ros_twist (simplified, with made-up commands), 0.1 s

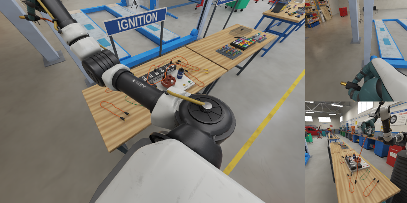R 702 -168 603, 26 59 -77, 91 -41 0, 4, tips 16 33 124, 16 58 126, 7 45 62, -10 43 55, -22 42 51. Base. Head -52 55. Camera 38 -60 736, 35 -45 -82, -79 -61 0

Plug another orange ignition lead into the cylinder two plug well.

twist: {linear: {x: 0.000, y: 0.000, z: 0.000}, angular: {x: 0.00, y: 0.00, z: 0.00}}
gripper: {position: 0.000}
thumb: {thumb_x: 0.000, thumb_y: 0.000, thumb_z: 0.000}
index: {index_x: 0.000, index_y: 0.000, index_z: 0.000}
middle: {middle_x: 0.000, middle_y: 0.000, middle_z: 0.000}
ring: {ring_x: 0.000, ring_y: 0.000, ring_z: 0.000}
little: {little_x: 0.000, little_y: 0.000, little_z: 0.000}
cmd_vel: {linear: {x: 0.000, y: 0.000}, angular: {z: 0.00}}
head: {pan: 0.00, tilt: 0.00}
